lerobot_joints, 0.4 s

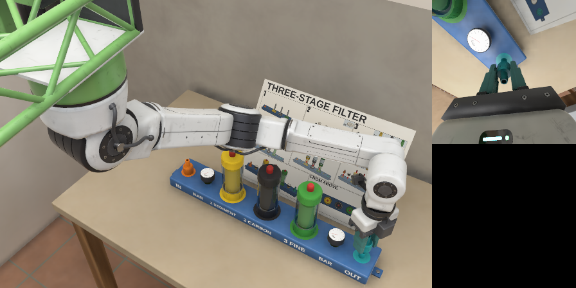R joints 14 59 79 70 -58 -88 45, 645 -445 87, -1 0 -100, 80 -60 0, 29. Torso joints 505. Base. Camera -73 -448 1002, 65 36 -68, 46 -89 -3
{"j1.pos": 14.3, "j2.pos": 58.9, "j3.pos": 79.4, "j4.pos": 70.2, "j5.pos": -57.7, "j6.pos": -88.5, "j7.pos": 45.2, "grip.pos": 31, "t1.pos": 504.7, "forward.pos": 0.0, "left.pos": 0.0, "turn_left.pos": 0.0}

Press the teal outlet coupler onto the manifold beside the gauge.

{"j1.pos": 14.7, "j2.pos": 57.0, "j3.pos": 79.9, "j4.pos": 67.6, "j5.pos": -56.1, "j6.pos": -85.9, "j7.pos": 46.5, "grip.pos": 19, "t1.pos": 504.7, "forward.pos": 0.1, "left.pos": -0.1, "turn_left.pos": 0.0}
